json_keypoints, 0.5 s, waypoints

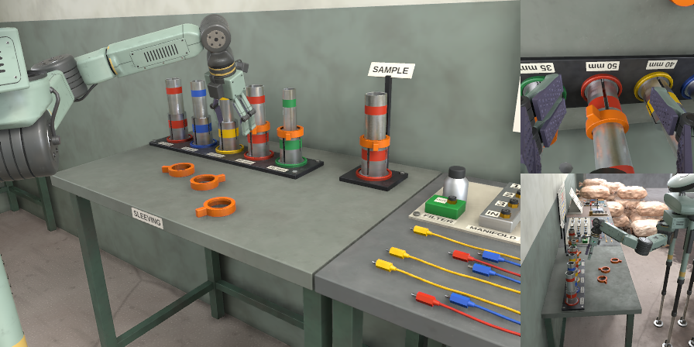R 798 82 122, 31 16 -94, -6 99 14, 87. Base. Camera -59 -757 412, 71 62 -34, 65 -76 -5
{"arm": {"points": [760.9, 63.1, 234.6, 801.7, 28.9, 114.4, 794.9, 135.0, 129.9]}, "base": [0.0, 0.0, 0.000]}

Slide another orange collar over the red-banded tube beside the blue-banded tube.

{"arm": {"points": [759.5, 56.4, 207.8, 724.7, 27.3, 84.4, 743.7, 131.7, 101.2]}}
